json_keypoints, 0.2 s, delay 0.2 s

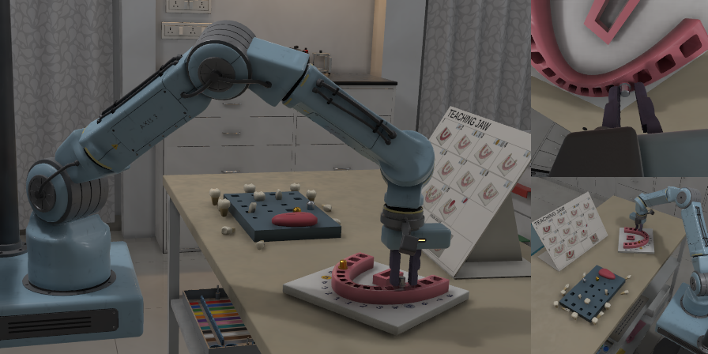R 574 -298 59, 0 0 -100, 99 -11 0, 20. Base. Camera 41 -1372 494, 26 94 -23, 96 -26 3
{"arm": {"points": [573.5, -297.4, 179.3, 553.9, -295.8, 59.3, 593.3, -299.9, 59.4]}, "base": [0.0, 0.0, 0.000]}

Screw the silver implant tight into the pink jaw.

{"arm": {"points": [574.3, -302.8, 178.4, 558.9, -315.2, 58.4, 590.3, -291.0, 58.4]}, "base": [0.0, 0.1, 0.000]}
